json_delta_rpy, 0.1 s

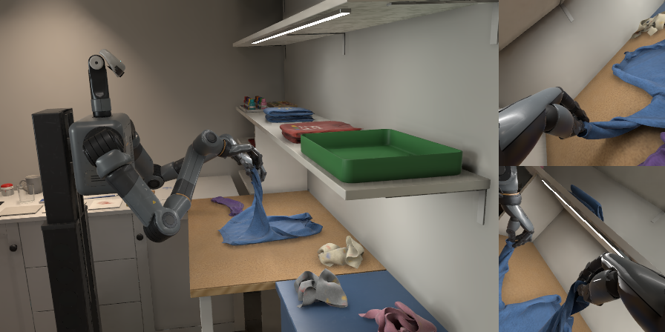R 567 18 1076, 47 8 -88, 80 39 46, 0, tips 17 53 120, 25 67 124, 6 64 124, -14 63 121. L 623 300 949, 14 -3 -99, -95 29 -14, 0, tips 12 -49 122, 24 -57 126, 6 -66 123, -13 -55 121. Base. Camera 320 -1634 1463, 14 97 -22, 99 -15 -4

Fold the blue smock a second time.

{"right": {"position": {"x": -0.5, "y": -0.9, "z": 0.2}, "rotation": {"roll": -2.1, "pitch": 0.4, "yaw": 2.7}}, "left": {"position": {"x": 1.6, "y": 1.6, "z": -3.6}, "rotation": {"roll": -0.6, "pitch": -0.1, "yaw": -0.2}, "index": {"index_x": 0.0, "index_y": 1.6, "index_z": -0.7}}}
